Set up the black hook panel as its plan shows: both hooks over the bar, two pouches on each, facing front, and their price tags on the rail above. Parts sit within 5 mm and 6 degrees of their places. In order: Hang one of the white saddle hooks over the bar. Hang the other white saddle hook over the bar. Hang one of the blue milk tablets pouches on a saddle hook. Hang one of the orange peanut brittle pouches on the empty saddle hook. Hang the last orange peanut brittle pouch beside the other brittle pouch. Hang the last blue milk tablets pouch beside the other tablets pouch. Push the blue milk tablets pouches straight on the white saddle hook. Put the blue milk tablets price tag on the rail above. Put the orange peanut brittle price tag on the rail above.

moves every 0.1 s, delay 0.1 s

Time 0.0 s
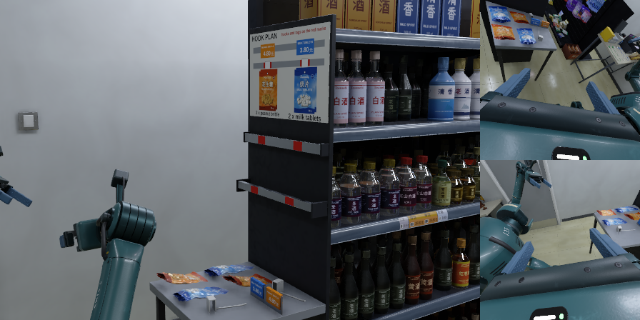C508 R429568479453533582586497551110e442610390 L350576584585549482496470405110e269607560

hold
R500498500 L500498500
R500493500e500493500 L500493500e500493500
R500487500e500486500 L500486500e500486499
R500481500e500481500 L500481500e500480499
R500476500e501477501 L500477500e500477501
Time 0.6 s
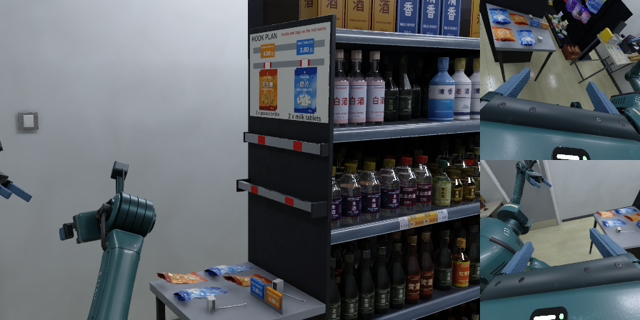C508 R429562479453533582586497551110e442604390 L350570584586549482496470405110e269601560

R500476500e501477501 L500476500e501478502
R500478500e500478501 L500477500e501479502
R500478500e500478500 L500478500e500478500
R500479500e500479500 L500479500e500479500
R500480500e500480500 L500480500e500480500
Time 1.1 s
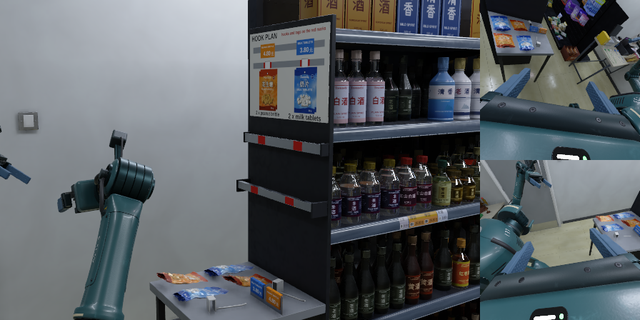C508 R429549479453533582586497551110e442591391 L350557584585549482496470405110e269589561

R500480500e500480500 L500480500e500481500
R500481500e500481500 L500481500e500481499
R500479500e500479500 L500480500e500480500
R500480500e500480499 L500480500e500480499
R500480500e500480499 L500480500e500479499
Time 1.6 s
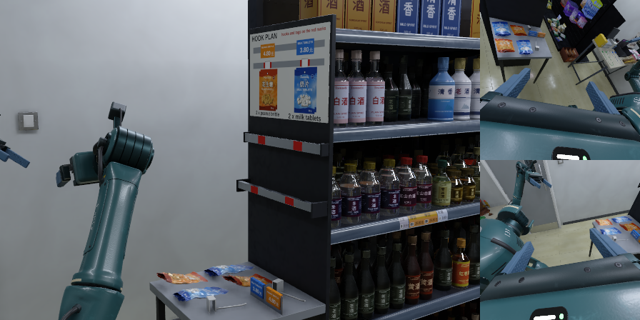C508 R429538479453533582586497551110e442580391 L350546584585549482496470405110e269578561

R500482500e499481499 L500482500e499481498
R500487500e499485498 L500487500e499485497
R500494500 L500494500e499492498
hold
hold
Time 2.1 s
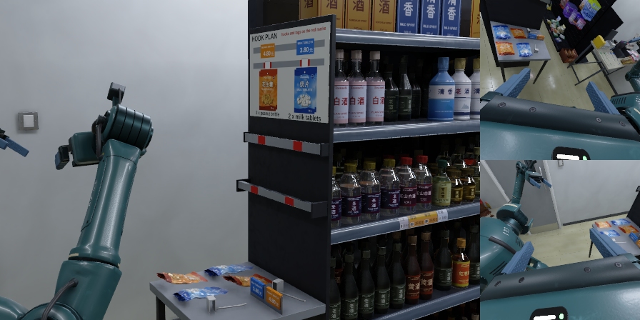C508 R429533479453533582586497551110e442574390 L350541584586549482496470405110e269571560

hold
hold
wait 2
B502503501
B504506502
R501500501 B505509502
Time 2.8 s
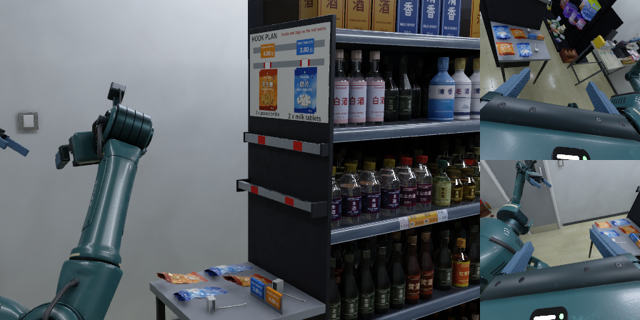C508 R430532481453533582586497551110e443574392 L350540585586549482497470405110e269571561

B507512502
B509514503
B510516504
B511519505
B513521506
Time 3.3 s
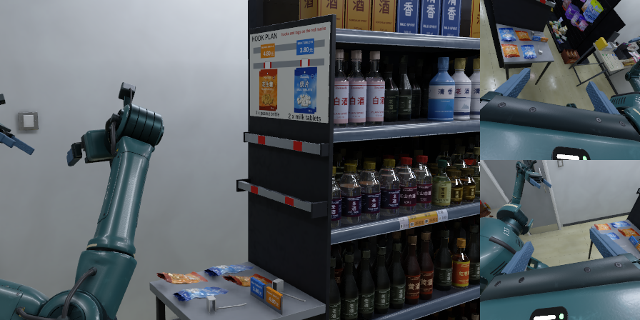C508 R432532491452533581585497552110e446574403 L351540595586549483498470404110e270571570

B514524506
B515526506
B517528506
B518529507
B519531508
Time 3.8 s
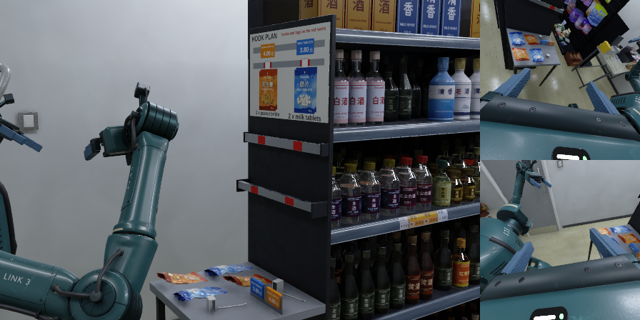C508 R435532510450533580584497554110e451574422 L351540612586549485500470404110e271571585

B520533508
B521534509
B521535509
B522537509
B522538509
